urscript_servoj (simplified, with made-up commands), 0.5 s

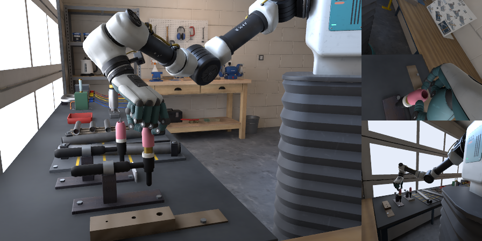R joints 36 38 71 71 -109 -81, 475 -413 155, 0 0 -100, 14 99 0, 12, tips 17 28 107, 18 64 109, 6 45 62, -10 43 56, -22 41 51. Torso joints 447. Base. Camera 1029 -102 320, -90 -38 -20, -39 92 0
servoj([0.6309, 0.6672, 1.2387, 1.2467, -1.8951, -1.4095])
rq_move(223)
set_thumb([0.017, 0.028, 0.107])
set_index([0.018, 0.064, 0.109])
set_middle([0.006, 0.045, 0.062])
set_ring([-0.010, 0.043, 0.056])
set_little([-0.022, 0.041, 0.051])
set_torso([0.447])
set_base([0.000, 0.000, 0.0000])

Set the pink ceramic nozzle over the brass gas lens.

servoj([0.6208, 0.6559, 1.2126, 1.2285, -1.8742, -1.4406])
rq_move(255)
set_thumb([0.017, 0.031, 0.105])
set_index([0.019, 0.058, 0.106])
set_little([-0.021, 0.041, 0.052])
